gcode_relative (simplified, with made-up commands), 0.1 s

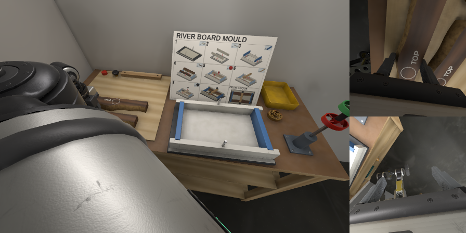R 371 -281 261, 0 0 -100, 0 -100 0, 110. L 100 544 38, 0 0 -100, 80 60 0, 58. Base. Head 45 52. Camera 93 54 487, 43 44 -79, 71 -70 0

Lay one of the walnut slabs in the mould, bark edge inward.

T2 G91 G1 X5.8 Y-8.6 Z14.7 A0.0 B0.0 C-1.5 S47.2
